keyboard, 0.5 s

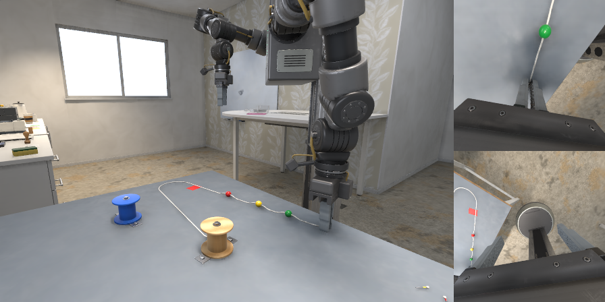R -20 20 1062, 0 100 0, 13 0 99, 110. L 226 286 509, 0 100 0, 64 0 77, 7. Camera 1098, 0 21 98, 100 0 0

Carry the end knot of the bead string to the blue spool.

L> a18 r23 w10 q1 x7
